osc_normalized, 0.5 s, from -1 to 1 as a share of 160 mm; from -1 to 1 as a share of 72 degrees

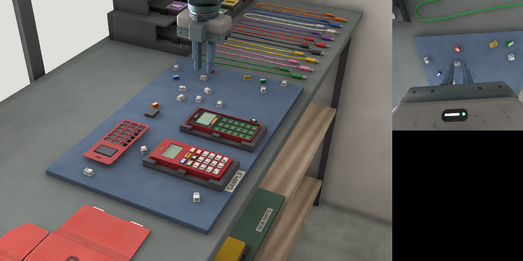R 666 -116 46, -1 0 -100, -100 5 1, 19. Camera 302 816 556, 31 -76 -57, -92 -38 0

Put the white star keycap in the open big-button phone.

[-0.002, 0.002, -0.095, 0.000, 0.000, 0.007, 0.65]
